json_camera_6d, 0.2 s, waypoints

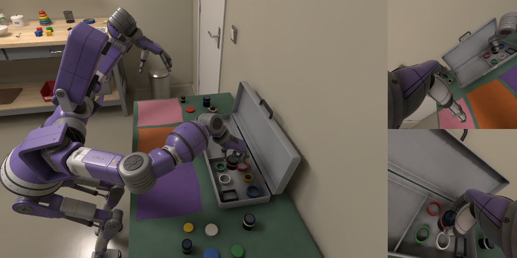R 157 120 953, -1 76 65, 100 1 1, 41, tips 15 18 124, 24 74 125, 6 74 125, -10 43 56. L -162 -249 998, 0 77 64, -98 11 -13, 96, tips 15 12 123, 21 -106 124, 4 -106 125, -13 -107 122. Base. Camera 1613, 0 -77 -64
{"right": {"position": [0.157, 0.120, 0.953], "rotation": [0.003, -0.646, 0.764, 1.000, 0.013, 0.007], "gripper": 0.041, "thumb": [0.015, 0.018, 0.124], "index": [0.024, 0.074, 0.125], "middle": [0.006, 0.074, 0.125], "ring": [-0.010, 0.043, 0.056]}, "left": {"position": [-0.162, -0.249, 0.998], "rotation": [0.174, 0.629, -0.758, -0.985, 0.111, -0.133], "gripper": 0.096, "thumb": [0.015, 0.012, 0.123], "index": [0.021, -0.106, 0.124], "middle": [0.004, -0.106, 0.125], "ring": [-0.013, -0.107, 0.122]}, "base": [0.000, 0.000, 0.000]}

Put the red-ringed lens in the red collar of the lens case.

{"right": {"position": [0.194, 0.099, 0.978], "rotation": [0.003, -0.645, 0.764, 1.000, 0.006, 0.001], "gripper": 0.026, "thumb": [0.017, 0.040, 0.119], "index": [0.023, 0.062, 0.123], "middle": [0.006, 0.062, 0.122], "ring": [-0.010, 0.043, 0.056]}, "left": {"position": [-0.162, -0.249, 0.998], "rotation": [0.173, 0.628, -0.759, -0.985, 0.110, -0.133], "gripper": 0.096, "thumb": [0.015, 0.012, 0.123], "index": [0.021, -0.106, 0.124], "middle": [0.004, -0.106, 0.125], "ring": [-0.013, -0.107, 0.122]}, "base": [0.000, 0.000, 0.000]}
